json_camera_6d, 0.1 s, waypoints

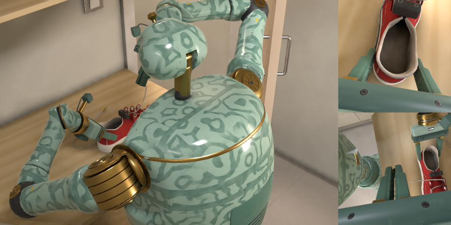R -81 -92 1458, -38 91 17, -70 -40 59, 4. L -207 66 1626, 53 24 81, 71 40 -58, 63. Base. Camera 1041, -1 -82 -57
{"right": {"position": [-0.081, -0.092, 1.458], "rotation": [-0.600, -0.106, -0.793, -0.703, -0.405, 0.585], "gripper": 0.004}, "left": {"position": [-0.207, 0.066, 1.626], "rotation": [0.464, -0.885, -0.042, 0.709, 0.400, -0.581], "gripper": 0.063}, "base": [0.000, 0.000, 0.000]}

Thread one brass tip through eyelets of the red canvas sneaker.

{"right": {"position": [-0.083, -0.066, 1.468], "rotation": [-0.630, -0.041, -0.775, -0.700, -0.402, 0.591], "gripper": 0.000}, "left": {"position": [-0.207, 0.066, 1.627], "rotation": [0.464, -0.884, -0.045, 0.707, 0.401, -0.582], "gripper": 0.054}, "base": [0.000, 0.000, 0.000]}
